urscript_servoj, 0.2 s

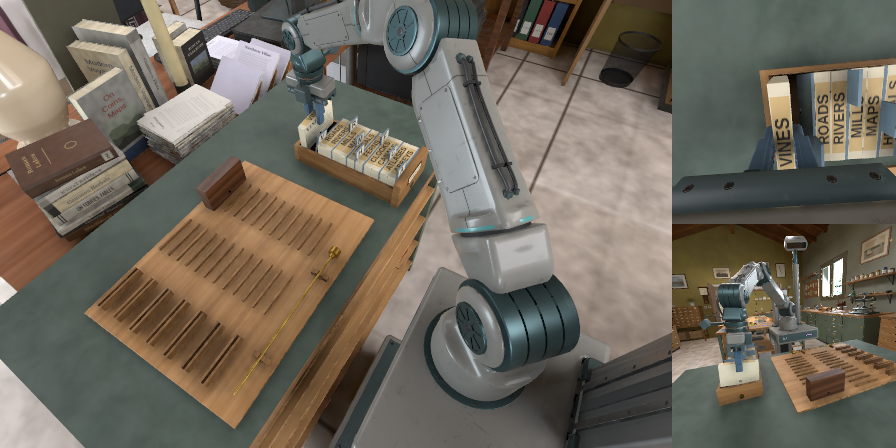R joints 44 53 22 67 -25 62 -107, 605 -364 112, 0 -9 -100, -100 4 0, 20. Torso joints 566. Base. Camera 156 260 697, 32 -50 -81, -86 -52 -2
servoj([0.7665, 0.9176, 0.3846, 1.1776, -0.4329, 1.0797, -1.8608])
rq_move(209)
set_torso([0.566])
set_base([0.000, 0.000, 0.0000])

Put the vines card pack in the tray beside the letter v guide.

servoj([0.7904, 0.9668, 0.4041, 1.1469, -0.4063, 1.0849, -1.8947])
rq_move(255)
set_base([0.000, 0.000, 0.0002])
